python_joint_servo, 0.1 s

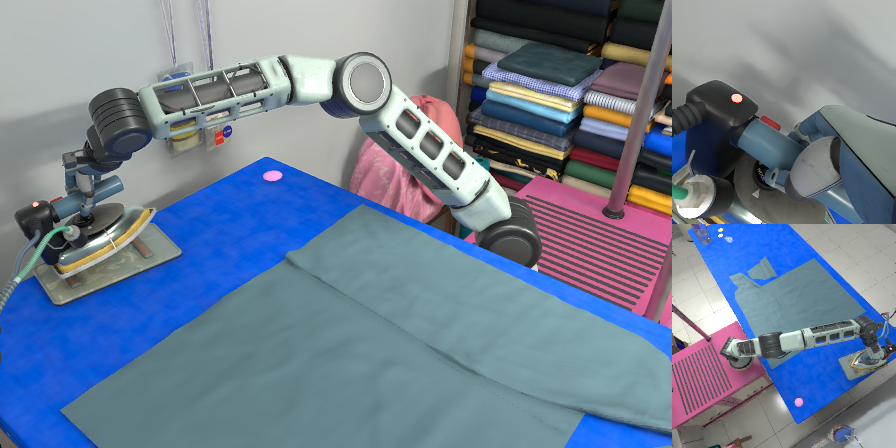R joints 55 41 42 60 -61 69 86, 903 -590 133, 22 -1 -98, -7 -100 -1, 11, tips 14 29 103, 16 56 105, 4 49 104, -10 47 101, -24 52 92. Camera 1342 361 742, -63 -53 -56, -64 77 0
arm.servo_j([0.964, 0.710, 0.739, 1.046, -1.058, 1.202, 1.498])
arm.gripper.move(0.011)
arm.move_thumb(0.014, 0.029, 0.103)
arm.move_index(0.016, 0.056, 0.105)
arm.move_middle(0.004, 0.049, 0.104)
arm.move_ring(-0.010, 0.047, 0.101)
arm.move_little(-0.024, 0.052, 0.092)

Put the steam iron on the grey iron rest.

arm.servo_j([0.997, 0.699, 0.777, 1.085, -1.082, 1.178, 1.528])
arm.gripper.move(0.000)
arm.move_thumb(0.017, 0.061, 0.085)
arm.move_index(0.017, 0.036, 0.097)
arm.move_middle(0.004, 0.040, 0.100)
arm.move_ring(-0.010, 0.044, 0.100)
arm.move_little(-0.023, 0.050, 0.091)
